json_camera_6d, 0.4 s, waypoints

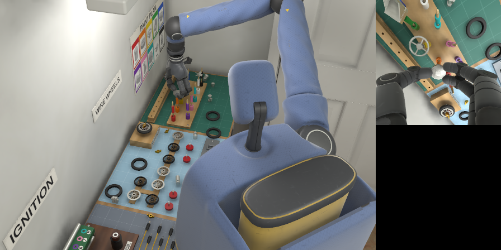R -48 -144 1891, 1 74 67, 62 52 -59, 21, tips 0 -24 158, 15 18 160, -15 20 160. Base. Camera 1249, 1 -75 -66
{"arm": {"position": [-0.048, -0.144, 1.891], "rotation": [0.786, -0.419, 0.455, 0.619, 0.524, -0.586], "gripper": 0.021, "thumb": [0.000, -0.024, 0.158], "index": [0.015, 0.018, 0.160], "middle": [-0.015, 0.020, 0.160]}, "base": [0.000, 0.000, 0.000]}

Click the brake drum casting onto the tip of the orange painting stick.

{"arm": {"position": [-0.048, -0.138, 1.896], "rotation": [0.786, -0.420, 0.455, 0.619, 0.522, -0.587], "gripper": 0.005, "thumb": [0.000, -0.007, 0.149], "index": [0.015, 0.004, 0.153], "middle": [-0.015, 0.005, 0.153]}, "base": [0.000, 0.000, 0.000]}
